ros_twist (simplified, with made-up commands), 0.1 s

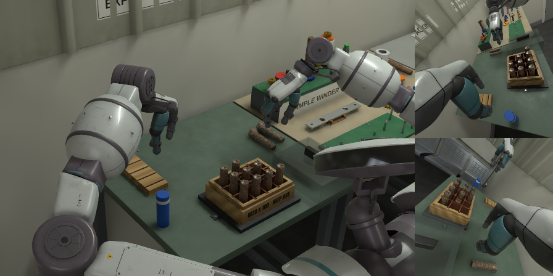R 758 -335 158, 8 6 -99, 22 97 8, 24, tips 22 27 153, 22 88 155, 9 55 92. L 758 96 253, 0 1 -100, -49 87 0, 34, tips 21 -20 153, 21 -95 155, 9 -54 93. Base. Camera -321 857 1126, 64 -54 -55, -63 -78 3

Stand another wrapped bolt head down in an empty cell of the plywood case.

right_twist: {linear: {x: 0.139, y: -0.125, z: -0.058}, angular: {x: -0.14, y: -0.38, z: 0.54}}
right_gripper: {position: 0.023}
right_thumb: {thumb_x: 0.000, thumb_y: 0.000, thumb_z: 0.000}
right_index: {index_x: 0.000, index_y: 0.000, index_z: 0.000}
right_middle: {middle_x: 0.000, middle_y: 0.000, middle_z: 0.000}
left_twist: {linear: {x: 0.000, y: 0.000, z: 0.000}, angular: {x: 0.00, y: 0.00, z: 0.00}}
left_gripper: {position: 0.034}
left_thumb: {thumb_x: 0.000, thumb_y: 0.000, thumb_z: 0.000}
left_index: {index_x: 0.000, index_y: 0.000, index_z: 0.000}
left_middle: {middle_x: 0.000, middle_y: 0.000, middle_z: 0.000}
cmd_vel: {linear: {x: 0.000, y: 0.000}, angular: {z: 0.00}}
